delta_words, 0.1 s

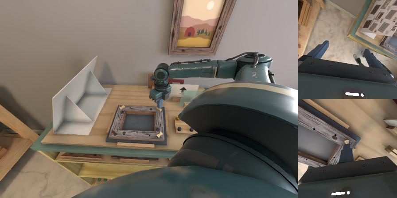R 59 449 441, 0 100 0, 75 0 66, 0. L -580 106 138, -7 94 33, 98 1 19, 110. Base. Head -45 42. Camera 522, 0 67 74, 100 0 0

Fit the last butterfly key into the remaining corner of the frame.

R right 5 up 9 away 4 L right 0 B500500500 E501500
